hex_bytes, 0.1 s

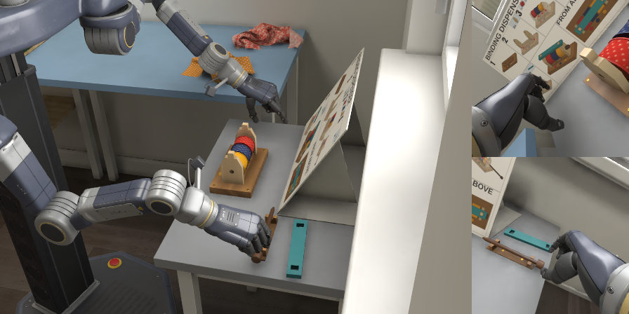R -7 823 856, 23 95 23, 95 -17 -25, 24, tips 15 19 124, 15 74 125, 6 43 74, -10 41 66, -21 40 59. L 54 829 1367, 29 95 8, -85 22 47, 55, tips 15 1 124, 15 -95 126, 6 -43 74, -10 -41 66, -21 -39 60. Base. Camera 895, -3 57 82, 100 5 0

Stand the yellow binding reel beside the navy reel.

800800800800800800C507FD8238037FF7E58028008008008008008008008008008008008008008008006D2800800800800800800800800800800800800800800800800800800
